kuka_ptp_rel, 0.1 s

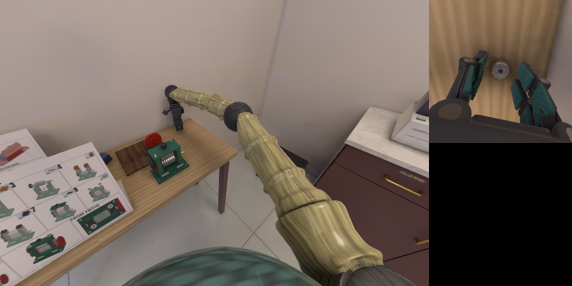R joints 94 4 78 41 102 85 -64, 999 35 810, 0 1 -100, 99 17 0, 50. Torso joints 502. Camera 133 -20 1360, 74 -17 -65, -23 -97 0

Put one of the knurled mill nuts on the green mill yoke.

PTP_REL {A1 -0.16, A2 -0.05, A3 -0.04, A4 -0.07, A5 -0.06, A6 -0.14, A7 -0.02}
